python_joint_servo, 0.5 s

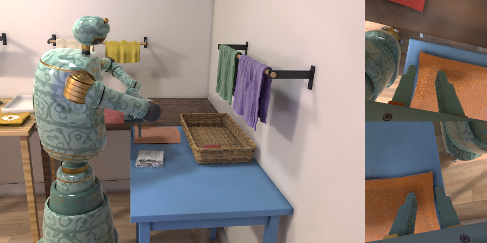R joints 77 -7 -96 100 102 -111 55, 302 107 42, 4 0 -100, -100 1 -4, 28. L joints 69 80 -90 139 86 -88 -1, 309 307 42, 6 -1 -100, 100 -1 6, 29. Torso joints 298. Base. Camera 253 -1606 715, 16 93 -33, 99 -16 4
right.servo_j([1.343, -0.118, -1.684, 1.752, 1.773, -1.934, 0.957])
right.gripper.move(0.028)
left.servo_j([1.206, 1.388, -1.572, 2.434, 1.502, -1.530, -0.015])
left.gripper.move(0.029)
torso.move(0.298)
base.move(0.000, 0.000, 0.000)

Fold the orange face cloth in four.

right.servo_j([1.279, -0.114, -1.699, 1.720, 1.701, -1.919, 0.923])
left.servo_j([1.154, 1.356, -1.596, 2.386, 1.415, -1.473, -0.028])
